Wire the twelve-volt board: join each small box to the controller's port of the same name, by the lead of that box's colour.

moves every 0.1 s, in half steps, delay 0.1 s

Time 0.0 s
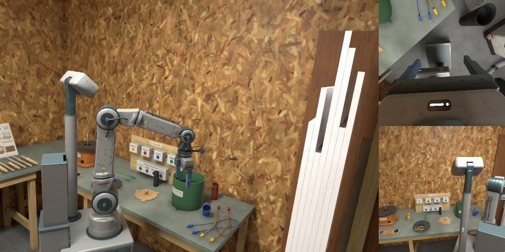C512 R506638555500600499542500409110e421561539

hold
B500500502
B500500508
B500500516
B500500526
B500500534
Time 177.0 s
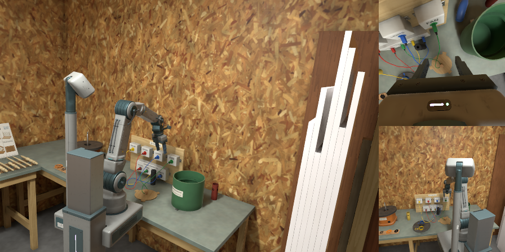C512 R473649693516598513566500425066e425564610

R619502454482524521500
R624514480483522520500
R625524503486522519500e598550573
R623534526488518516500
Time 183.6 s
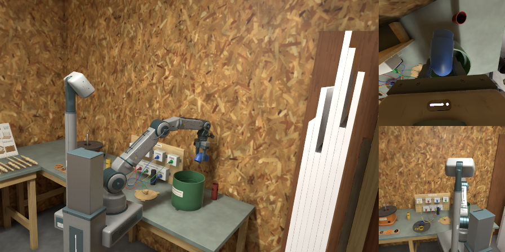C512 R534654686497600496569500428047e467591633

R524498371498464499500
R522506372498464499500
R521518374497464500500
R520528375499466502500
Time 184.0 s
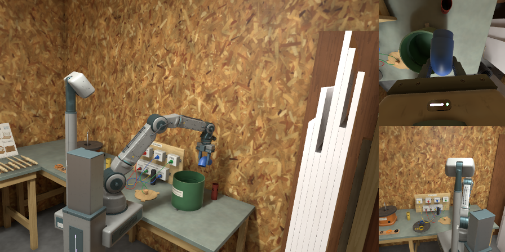C512 R539653660498600495585499447047e465581619

R521546381500466500500
R519558387498466499500
R515576396498468499500
R513590408500470500500
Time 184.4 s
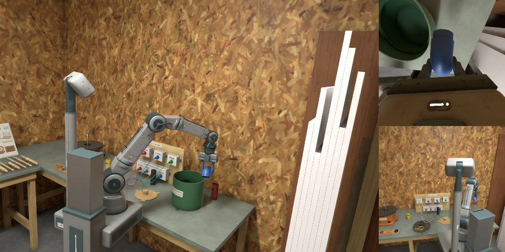C512 R543663633499600494596499471047e465578606

R510604423500474500500
R509612437498478499500e539524474
R506622452498484499500e546532482
R504624461500488500500
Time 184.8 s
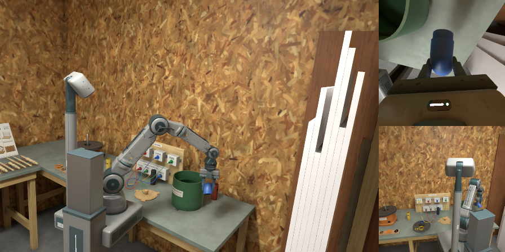C512 R545681620500600494599499487047e470580602

R501624471
R500618480
R501600488
R500580493
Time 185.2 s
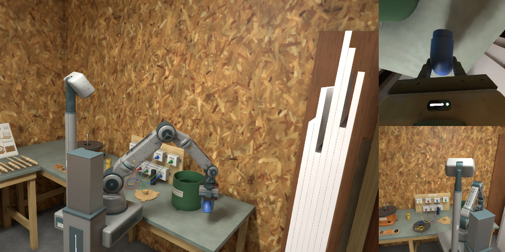C512 R545706613500600495600500492047e480589601

R500556497
R501540498
R500518500
R500506500498500499522
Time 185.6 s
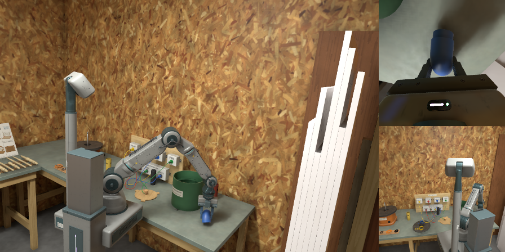C512 R545719612500600495600500492047e486596602

hold
R500502500500500500500
R500498500
hold
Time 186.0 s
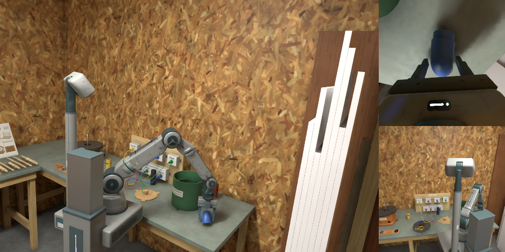C512 R545720612500600494600499492069e487596602

hold
hold
R500498503510500497500
R502498504519500494500
